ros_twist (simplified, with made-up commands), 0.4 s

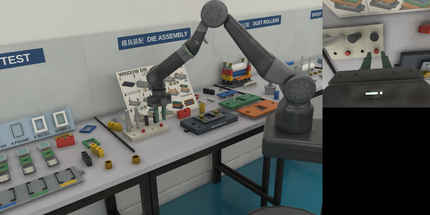R 645 36 61, 0 0 -100, -58 -82 0, 28. Base. Camera 127 1200 600, 38 -86 -35, -92 -38 -7

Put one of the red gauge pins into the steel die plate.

twist: {linear: {x: 0.000, y: 0.001, z: -0.058}, angular: {x: 0.00, y: 0.00, z: 0.00}}
gripper: {position: 0.028}
cmd_vel: {linear: {x: 0.000, y: 0.000}, angular: {z: 0.000}}
